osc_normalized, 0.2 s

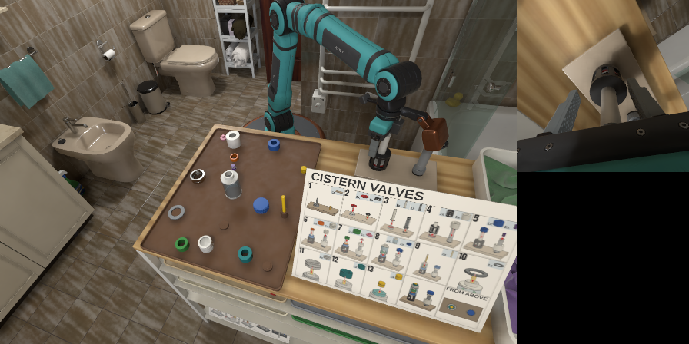R 720 206 105, 0 0 -100, -64 77 0, 68. Base. Camera 1304 -191 737, -67 2 -74, 15 98 -11

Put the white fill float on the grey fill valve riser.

[-0.130, -0.235, 0.070, 0.004, -0.012, 0.002, -0.29, 0.000, 0.000, 0.000]
